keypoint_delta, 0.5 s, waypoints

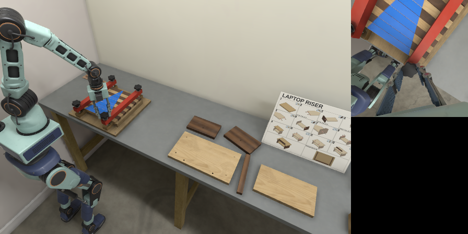R -384 861 940, 0 100 0, 94 0 34, 42. Base. Camera 991, 1 68 73, 100 -2 0

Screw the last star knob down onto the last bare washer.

R501500501522500559479500441 B500500500
